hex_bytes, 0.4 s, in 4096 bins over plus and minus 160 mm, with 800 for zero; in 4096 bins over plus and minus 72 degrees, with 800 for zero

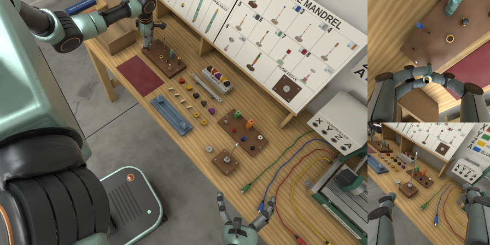R 209 732 115, 34 36 87, 90 -38 -19, 126, tips 0 -75 146, 12 74 147, -12 74 147. L -127 858 821, -3 100 9, -9 9 -99, 5, tips 0 12 129, 12 -10 130, -12 -10 130. Base. Camera 927, 4 90 44, 100 -4 0

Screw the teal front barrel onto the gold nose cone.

8008008008008008000008008008008008008008008008007EB7F18087FD84DCC1FFF8007F37FF80080D7FE800800800800800800
